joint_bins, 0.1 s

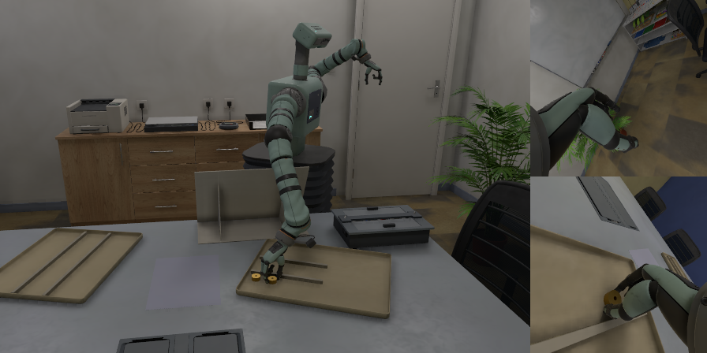R joints 29 80 -87 50 -111 57 -74, 193 -764 17, 0 1 -100, -61 -79 0, 13, tips 13 21 105, 13 58 106, 5 36 62. L joints -59 81 97 121 137 -100 46, 261 462 489, 0 0 -100, -100 0 0, 34, tips 12 -7 105, 12 -72 105, 5 -37 62. Torso joints 298. Base. Camera 632 -1883 742, -36 88 -31, 92 38 0

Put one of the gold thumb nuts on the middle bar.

128 129 128 129 128 128 128 0 128 133 126 129 123 126 128 128 127 128 128 128 128 128 128 128 108 128 128 128 128 128 128 128 128 128 128 128 128 128
